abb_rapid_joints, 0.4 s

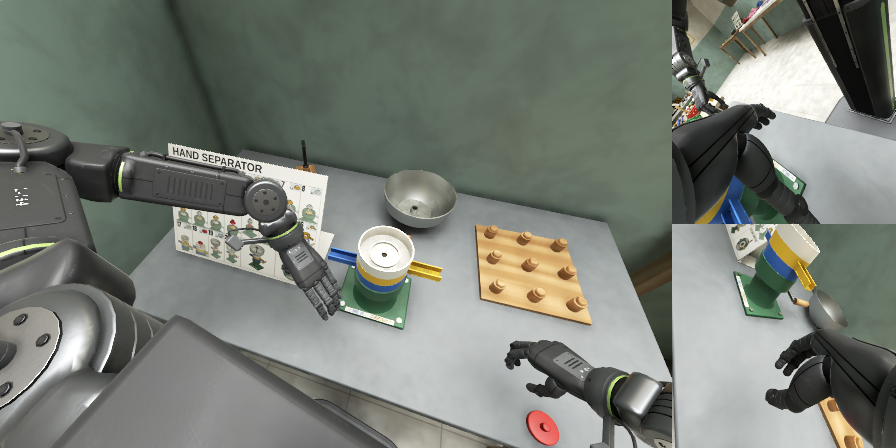R joints 90 79 -124 135 52 -30 19, 356 -206 890, 0 1 -100, 64 77 0, 26, tips 13 20 105, 20 59 105, 5 58 105, -9 34 55, -18 32 50. L joints 93 75 -118 130 111 -53 -72, 300 200 922, 0 0 -100, 35 94 0, 81, tips 13 28 92, 18 -106 93, 3 -107 94, -10 -107 91, -25 -101 74. Torso joints 751. Base. Head 28 50. Camera 120 35 1416, 56 30 -77, 47 -88 0
T_ROB_R: MoveAbsJ [89.8,78.8,-123.9,134.7,52.1,-30.3,19.5], vmax, fine, tool0;
T_ROB_R: g_MoveTo 25.7;
T_ROB_R: Set_thumb [12.9,20.1,104.5];
T_ROB_R: Set_index [19.8,58.6,105.2];
T_ROB_R: Set_middle [4.8,58.2,104.9];
T_ROB_R: Set_ring [-8.5,33.6,55.3];
T_ROB_R: Set_little [-18.2,32.5,49.6];
T_ROB_L: MoveAbsJ [93.4,75.3,-118.2,130.2,111.2,-52.6,-71.8], vmax, fine, tool0;
T_ROB_L: g_MoveTo 80.6;
T_ROB_L: Set_thumb [12.7,27.7,92.1];
T_ROB_L: Set_index [17.5,-106.4,92.9];
T_ROB_L: Set_middle [3.0,-107.0,94.0];
T_ROB_L: Set_ring [-10.4,-107.4,90.8];
T_ROB_L: Set_little [-24.5,-101.3,74.5];
Set_torso [750.6];
Set_base [0.0,0.0,0.0];
Set_head [27.8,50.4];

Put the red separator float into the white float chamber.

T_ROB_R: MoveAbsJ [81.9,85.8,-125.6,120.8,90.5,-20.1,-37.9], vmax, fine, tool0;
T_ROB_R: g_MoveTo 25.9;
T_ROB_R: Set_thumb [13.0,20.2,104.5];
T_ROB_R: Set_index [19.1,58.5,105.2];
T_ROB_R: Set_middle [4.8,58.1,105.0];
T_ROB_R: Set_ring [-8.6,33.7,55.6];
T_ROB_R: Set_little [-18.2,32.5,50.6];
T_ROB_L: MoveAbsJ [93.4,75.2,-118.2,130.1,111.2,-52.7,-71.7], vmax, fine, tool0;
T_ROB_L: Set_thumb [12.9,27.7,92.2];
T_ROB_L: Set_index [17.4,-105.8,92.6];
T_ROB_L: Set_middle [3.0,-106.5,94.4];
T_ROB_L: Set_ring [-10.3,-107.9,91.0];
T_ROB_L: Set_little [-24.5,-102.2,73.4];
